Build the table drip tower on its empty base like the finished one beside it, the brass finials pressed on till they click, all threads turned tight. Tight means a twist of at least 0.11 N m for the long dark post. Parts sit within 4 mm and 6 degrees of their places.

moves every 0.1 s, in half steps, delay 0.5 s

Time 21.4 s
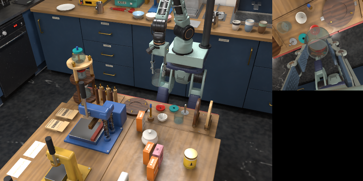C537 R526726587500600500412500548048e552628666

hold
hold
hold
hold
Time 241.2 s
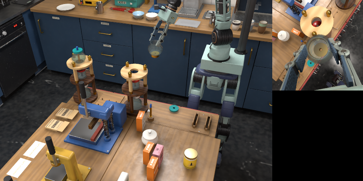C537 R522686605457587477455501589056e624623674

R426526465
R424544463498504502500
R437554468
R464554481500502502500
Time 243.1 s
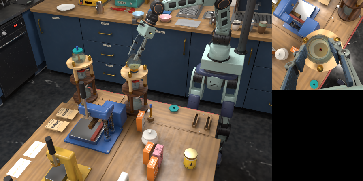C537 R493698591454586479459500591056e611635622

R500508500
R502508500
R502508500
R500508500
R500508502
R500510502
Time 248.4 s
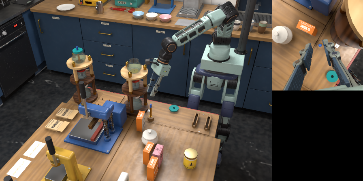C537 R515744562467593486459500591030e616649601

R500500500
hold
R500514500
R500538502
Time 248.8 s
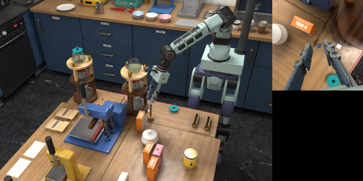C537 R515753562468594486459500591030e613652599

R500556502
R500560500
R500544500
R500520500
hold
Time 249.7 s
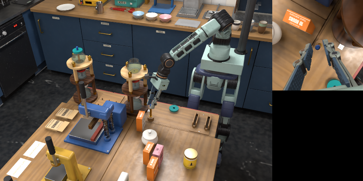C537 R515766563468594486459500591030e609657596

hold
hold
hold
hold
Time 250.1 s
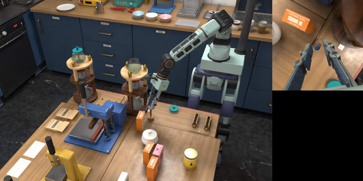C537 R515766563468594486459500591027e609657596

hold
hold
hold
R500474500
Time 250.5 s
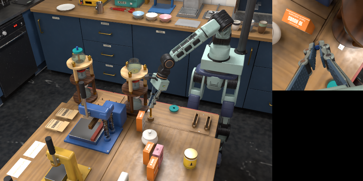C537 R515766563468594486459500591011e609657596

R500442500
R500408500e524472518
R496390502e526468522
R495378507e523464528
R493376511e515466531
R489376513e509470531
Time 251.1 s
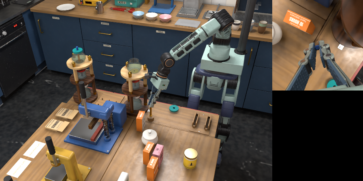C537 R515762563468594486459500591010e610656597

R485378515
R484380520
R480380524
R475384530
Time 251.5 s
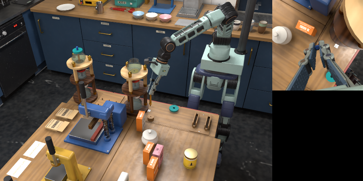C537 R514735564468594486459500591010e616647604

R469386535500498502500
R464392541e462498520
R458398548e449506519
R449414559e438510524
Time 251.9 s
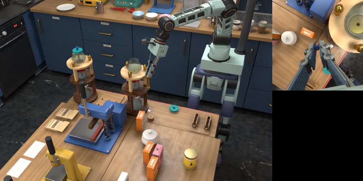C537 R512711567468594486459500591010e616642609

R442430568e430512528
R449470559
R462508542
R480536520
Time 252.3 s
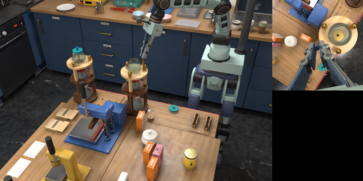C537 R505687576468594486459500591010e609640615

R494552505
R502560498
R502560500
R500556502
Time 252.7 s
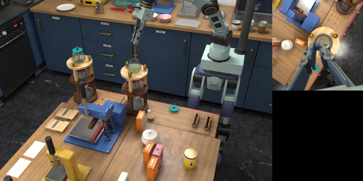C537 R494676589468594486459500591010e596643620

R500546500
R500528500
hold
hold
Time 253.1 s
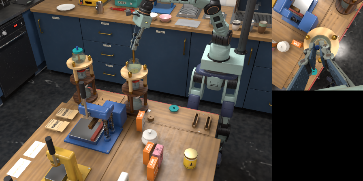C537 R493687591467593486459500591010e598642620

hold
hold
R500502500500500498500
R500506500
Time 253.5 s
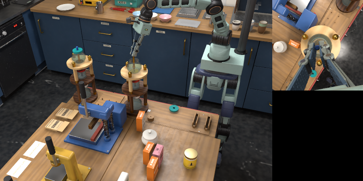C537 R493695591467593486459499591010e601641619

R500510500
R502510500
R502508498
R500508498
R500510500
R500510500e501504492
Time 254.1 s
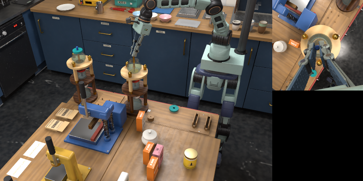C537 R492696591468594486459500591010e600642618

R502508500
R500508502
R500508502
R500508500
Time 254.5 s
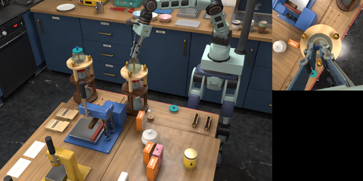C537 R493698591468594486459500591010e600642618

hold
hold
R500504500500500498513
hold
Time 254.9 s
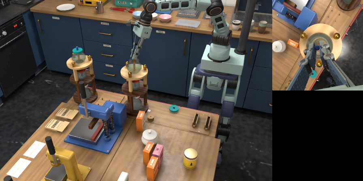C537 R493700591468594486459500591010e601642617

hold
R500498500
hold
hold
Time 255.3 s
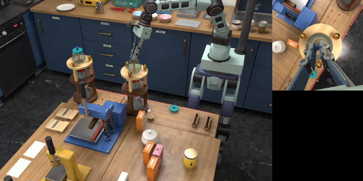C537 R493701591468594486459500591010e601642617

hold
R500466500
R504436500
R520450502
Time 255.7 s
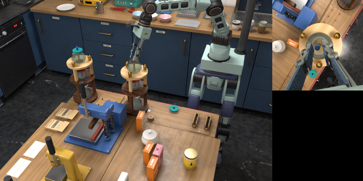C537 R493701591469594486459500591024e601642617

R542488502502500500540
R570530498502500498540
R592560498502500496540e583466512
R598582497503500494538
R596592495503500494500
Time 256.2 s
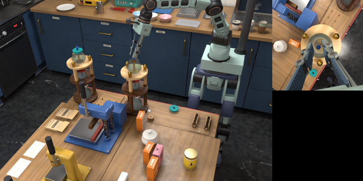C537 R493694591469594486459500591024e600642618

R592600494503500492500
R590602494505500489500
R584604492505500489500e529502489
R577608491505500489500
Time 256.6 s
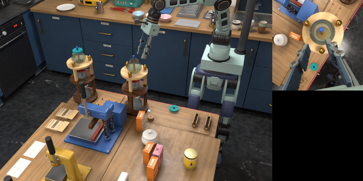C537 R507699590470594486459500591049e613636621

R572612491505500491500
R567614490505500491500
R561614490503500492500
R555620491503500492500
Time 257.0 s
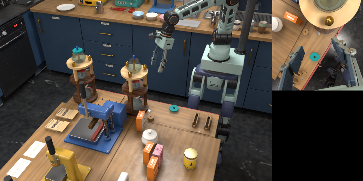C537 R527720589475596488459500591074e625632624

R543622490501500494500e479540444
R533622489501500494500
R517602492
R504574496500500498500
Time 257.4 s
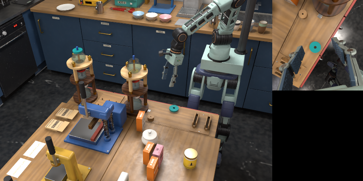C537 R543744587481598492459500591074e628634619

R500536498
R500512498
hold
hold
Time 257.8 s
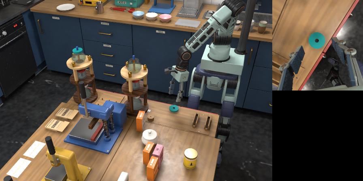C537 R552771584486599494459500591074e624642607

hold
hold
R498516500
R496532498
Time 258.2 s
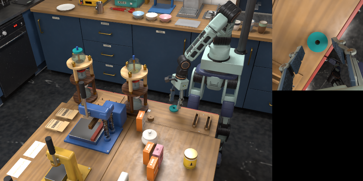C537 R553781583487599494459500591074e619647603

R494538497
R496532498
R498518500
R500506500
hold
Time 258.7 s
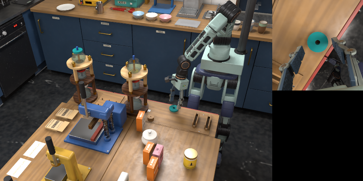C537 R553784584487599494459500591074e617649601

R500498500500500500478
R500500500
hold
hold
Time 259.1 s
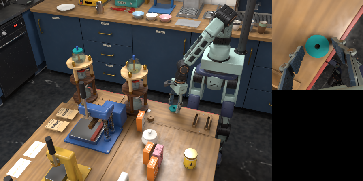C537 R552789583487599494459500591074e614651600

hold
hold
hold
hold
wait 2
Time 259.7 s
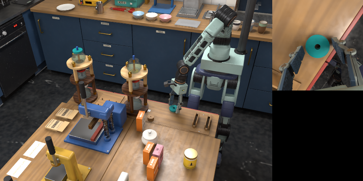C537 R552789583487599494459500591073e614651600

R500500500500500500490
hold
hold
hold
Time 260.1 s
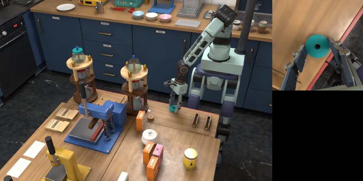C537 R552789583487599494459500591058e614651600

hold
R500488500
R500470500
R498438500
R492408501e547464528
R484388501
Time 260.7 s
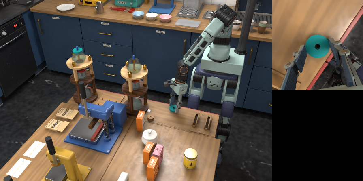C537 R552789583487599494459500591058e614651600

R478384500
R468382501
R462380503
R454384504
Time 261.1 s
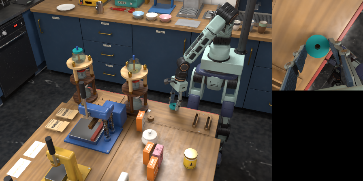C537 R552782583487599494459500591058e617648602

R450388503e494488519
R442388503e487494511
R440394505
R436396506
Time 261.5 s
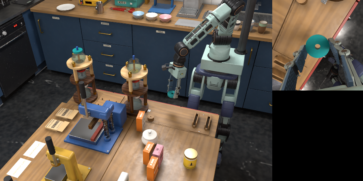C537 R547758583487599494459500591058e625639611

R430396506
R426402505
R422406507
R414412508
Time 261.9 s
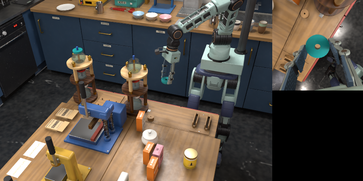C537 R535730585487599494459500591058e623635617

R409418510
R411436510
R415452510
R429478511
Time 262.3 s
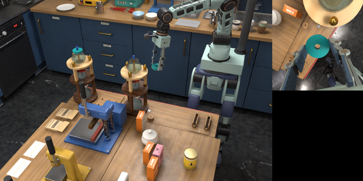C537 R520707586487599494459500591058e611639617

R447506509
R470514503
R488508499
hold
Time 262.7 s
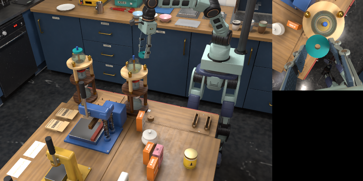C537 R504692588487599495459499591058e594646617

hold
hold
R500504500
R502508502
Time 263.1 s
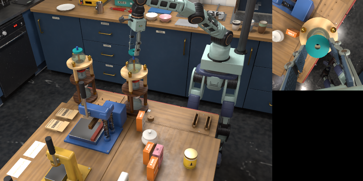C537 R493691590487599495459500591058e579655621

R502508502
R500508500
R500510498
R500512500
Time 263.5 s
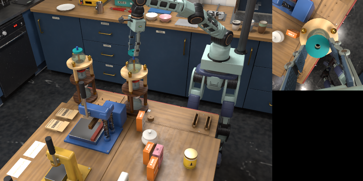C537 R492691590487599495459500591058e579655621

R500510500
R500510500
R500510500
R500510500
